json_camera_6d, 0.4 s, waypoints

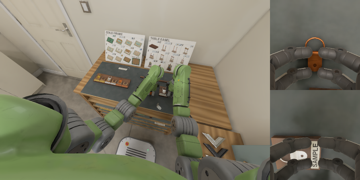R 279 31 742, 0 56 83, -21 81 -54, 8, tips 18 -12 131, 18 12 130, -18 12 130, -18 -12 131. L 134 24 786, -1 55 83, 20 -82 54, 8, tips 18 12 131, 18 -12 131, -18 -12 131, -18 12 131. Base. Camera 1508, 0 -56 -83
{"right": {"position": [0.279, 0.031, 0.742], "rotation": [0.979, 0.170, -0.115, -0.205, 0.813, -0.544], "gripper": 0.008, "thumb": [0.018, -0.012, 0.131], "index": [0.018, 0.012, 0.130], "middle": [-0.018, 0.012, 0.130], "ring": [-0.018, -0.012, 0.131]}, "left": {"position": [0.134, 0.024, 0.786], "rotation": [-0.980, -0.171, 0.102, 0.199, -0.816, 0.543], "gripper": 0.008, "thumb": [0.018, 0.012, 0.131], "index": [0.018, -0.012, 0.131], "middle": [-0.018, -0.012, 0.131], "ring": [-0.018, 0.012, 0.131]}, "base": [0.000, 0.000, 0.000]}

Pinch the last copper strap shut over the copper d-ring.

{"right": {"position": [0.278, 0.031, 0.742], "rotation": [0.979, 0.170, -0.115, -0.205, 0.813, -0.545], "gripper": 0.008, "thumb": [0.018, -0.012, 0.130], "index": [0.018, 0.011, 0.130], "middle": [-0.018, 0.012, 0.130], "ring": [-0.018, -0.012, 0.131]}, "left": {"position": [0.132, 0.035, 0.798], "rotation": [-0.978, -0.200, 0.058, 0.199, -0.814, 0.546], "gripper": 0.008, "thumb": [0.018, 0.012, 0.131], "index": [0.018, -0.012, 0.131], "middle": [-0.018, -0.011, 0.133], "ring": [-0.018, 0.011, 0.133]}, "base": [0.000, 0.000, 0.000]}
